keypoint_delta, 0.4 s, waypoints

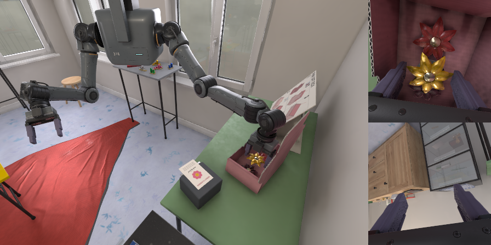R -571 458 503, 37 56 -74, 89 0 45, 82. L 305 573 475, 0 100 1, 67 1 -75, 79. Base. Camera 1420, -1 62 79, 100 2 0

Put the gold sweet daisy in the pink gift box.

R500500500 L501521499508498491493500507 B500500500
